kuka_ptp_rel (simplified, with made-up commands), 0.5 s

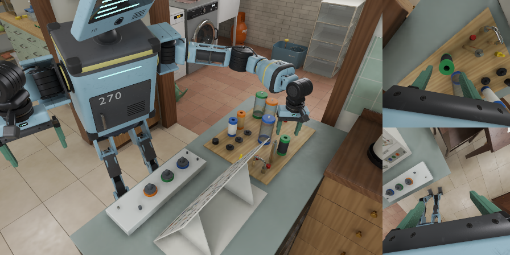R joints 131 65 -83 113 -69 111 -127, 391 -331 1184, 0 0 -100, 0 -100 0, 110. L joints 97 57 -78 61 83 -89 -36, 554 523 949, 0 0 -100, -64 -77 0, 65. Torso joints 465. Base. Camera 1023 -263 1650, -65 42 -63, 56 83 -2

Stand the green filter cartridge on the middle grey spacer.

R: PTP_REL {A1 -0.17, A2 0.04, A3 -0.09, A4 0.05, A5 -0.08, A6 -0.12, A7 -0.04}
L: PTP_REL {A1 -3.95, A2 -1.56, A3 -2.00, A4 -2.74, A5 0.59, A6 5.82, A7 -0.99}
